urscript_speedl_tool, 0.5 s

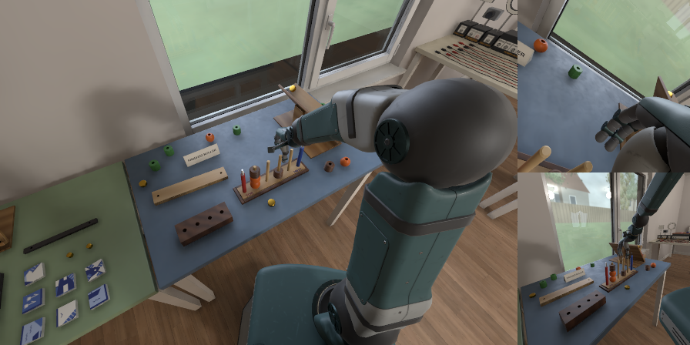R 83 588 515, 0 100 0, -18 0 98, 53, tips 15 13 124, 24 81 126, 6 81 125. Base. Camera 1530, 0 81 59, 100 0 0

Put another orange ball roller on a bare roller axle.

speedl(in_tool([-0.165, 0.008, -0.080, -0.01, 0.00, 0.33]), a=5)
rq_move(115)
set_thumb([0.000, 0.000, 0.000])
set_index([0.000, 0.000, 0.000])
set_middle([0.000, 0.000, 0.000])
set_base([0.000, 0.000, 0.000])
